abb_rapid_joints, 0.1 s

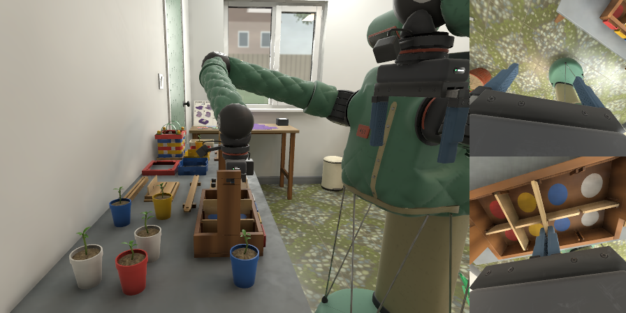R joints 109 20 -111 111 -78 71 -79, 645 76 68, 0 0 -100, -26 -97 0, 3. L joints 110 82 -82 135 -68 107 -123, 472 398 270, 0 0 -100, 0 -100 0, 110. Torso joints 530. Base. Camera 850 718 351, -29 -93 -23, -95 30 1
T_ROB_R: MoveAbsJ [109.2,20.2,-111.1,111.4,-78.0,70.6,-79.3], vmax, fine, tool0;
T_ROB_R: g_MoveTo 3.0;
T_ROB_L: MoveAbsJ [110.1,81.7,-82.3,135.1,-68.1,107.0,-123.1], vmax, fine, tool0;
T_ROB_L: g_MoveTo 110.0;
Set_torso [530.0];
Set_base [0.0,0.0,0.0];

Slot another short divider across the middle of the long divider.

T_ROB_R: MoveAbsJ [108.3,20.1,-111.7,111.4,-79.3,69.9,-78.9], vmax, fine, tool0;
T_ROB_R: g_MoveTo 0.0;
